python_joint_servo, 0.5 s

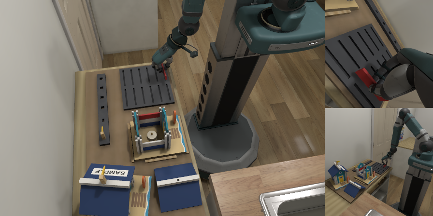R joints 99 41 135 -27 -19, 1 -395 950, -18 11 -98, 11 -99 -13, 3, tips 15 38 124, 22 56 125, 4 54 125. Torso joints 807. Base. Camera 716 -543 1741, -54 11 -83, 19 98 1
arm.servo_j([1.728, 0.714, 2.360, -0.469, -0.330])
arm.gripper.move(0.003)
arm.move_thumb(0.015, 0.038, 0.124)
arm.move_index(0.022, 0.056, 0.125)
arm.move_middle(0.004, 0.054, 0.125)
torso.move(0.807)
base.move(0.000, 0.000, 0.000)

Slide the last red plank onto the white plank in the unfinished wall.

arm.servo_j([1.517, 0.589, 2.283, -0.178, -0.492])
arm.gripper.move(0.000)
arm.move_thumb(0.015, 0.041, 0.123)
arm.move_index(0.021, 0.054, 0.125)
arm.move_middle(0.004, 0.052, 0.124)
